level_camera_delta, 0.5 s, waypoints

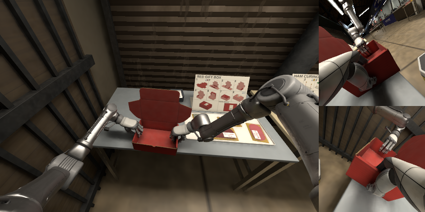R 109 697 440, -7 100 1, -98 -7 16, 4, tips 17 39 134, 26 58 135, 7 59 135, -11 59 131. L -149 686 482, 30 95 -5, -94 30 15, 4, tips 17 -43 131, 27 -61 135, 6 -63 133, -11 -64 130. Base. Head 5 41. Camera 729, 0 66 75, 100 0 0

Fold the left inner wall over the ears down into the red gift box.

R500500500500500500497t495529488i498490496m499490495r500494497 L501523499498501491496t502479492i495515494m501503499r500502500 B500500500
